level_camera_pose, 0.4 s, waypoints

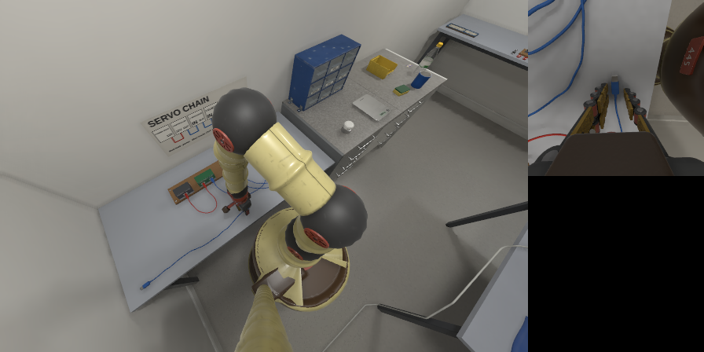R -102 906 284, 0 100 0, 67 0 -74, 32. Base. Camera 1728, 0 88 47, 100 0 0
R474727321500600500567500426032 B500500500

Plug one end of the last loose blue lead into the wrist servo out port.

R474727321500600500567500426000
